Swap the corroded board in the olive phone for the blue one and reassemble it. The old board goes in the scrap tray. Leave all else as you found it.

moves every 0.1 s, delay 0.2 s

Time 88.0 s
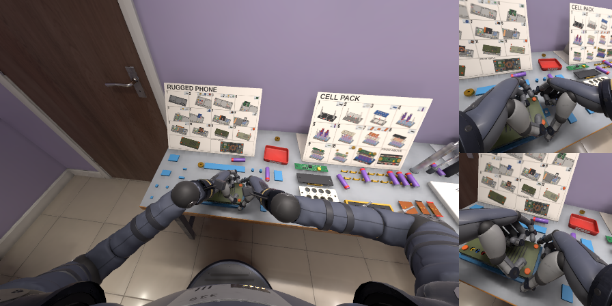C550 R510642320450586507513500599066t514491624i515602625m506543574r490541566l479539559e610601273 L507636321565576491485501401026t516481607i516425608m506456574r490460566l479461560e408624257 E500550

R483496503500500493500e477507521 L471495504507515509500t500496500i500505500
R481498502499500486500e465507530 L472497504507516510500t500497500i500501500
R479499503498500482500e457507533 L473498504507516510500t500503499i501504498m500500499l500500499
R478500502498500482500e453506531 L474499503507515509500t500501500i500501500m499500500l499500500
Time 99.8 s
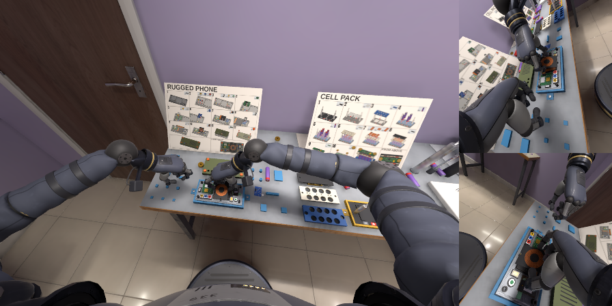C550 R491640323499599485401501513029t516517607i516578608m506544563r490541557l478541552e590587302 L452632327500600500408500461007t517469606i518437607m506457574r490460566l479461559e372584265 E500550

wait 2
R501496509
R501492520
R501492534
R502496544
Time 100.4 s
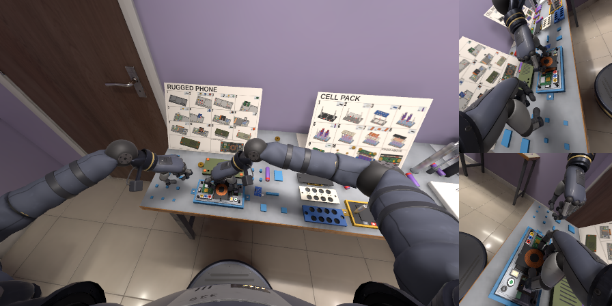C550 R492639324499599484401501513029t516517607i516578608m506545563r490543556l478542551e590586302 L452632327500600500408500461007t517469606i518437607m506457574r490460566l479461559e372584265 E500550

R503500548e481495511
R502503546e478495511
R502508537
R501512526
